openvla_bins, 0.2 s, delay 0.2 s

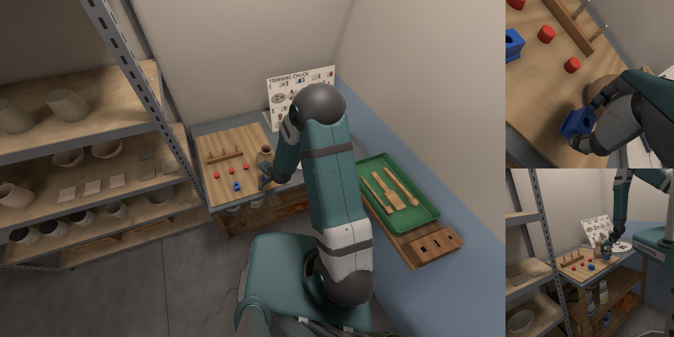R 67 38 922, 10 49 87, -39 -78 49, 22, tips 15 20 124, 16 70 125, 6 44 69. Camera 869, 0 -53 -85

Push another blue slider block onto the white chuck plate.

163 115 126 128 138 145 19 128 128 128 128 128 128 128 128 126
